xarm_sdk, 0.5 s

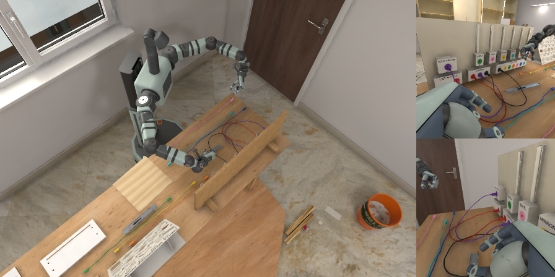R 506 -300 165, -36 70 -62, 89 46 1, 15, tips 13 20 104, 13 59 105, 5 37 62, -8 34 55. L 541 173 198, -54 -58 -62, -74 68 1, 15, tips 12 -20 104, 13 -59 105, 6 -36 62, -8 -34 55. Base. Camera 675 -1149 1892, -10 47 -88, 96 29 5
right.set_servo_cartesian([506.0, -300.4, 164.7, 179.3, -51.8, 118.2])
right.set_gripper_position(157)
right.move_thumb(12.7, 20.3, 104.2)
right.move_index(12.7, 58.7, 105.4)
right.move_middle(5.3, 36.8, 62.0)
right.move_ring(-8.5, 33.6, 55.2)
left.set_servo_cartesian([540.6, 173.4, 198.0, 179.3, -51.9, -132.1])
left.set_gripper_position(156)
left.move_thumb(12.3, -20.4, 104.5)
left.move_index(12.9, -59.1, 105.5)
left.move_middle(5.7, -36.4, 61.8)
left.move_ring(-8.3, -33.9, 55.5)
base.move(0.0, 0.0, 0.0)

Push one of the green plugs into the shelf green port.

right.set_servo_cartesian([448.3, -424.8, 165.7, 168.6, -56.9, 110.8])
right.set_gripper_position(159)
right.move_thumb(12.2, 20.1, 104.2)
right.move_index(12.7, 58.4, 105.4)
right.move_middle(5.2, 36.2, 61.8)
right.move_ring(-8.5, 33.7, 55.0)
left.set_servo_cartesian([538.9, 172.0, 199.2, 179.3, -51.7, -132.1])
left.set_gripper_position(155)
left.move_thumb(12.5, -20.4, 104.5)
left.move_index(12.8, -59.3, 105.5)
left.move_middle(5.7, -36.5, 61.9)
left.move_ring(-8.3, -34.0, 55.1)
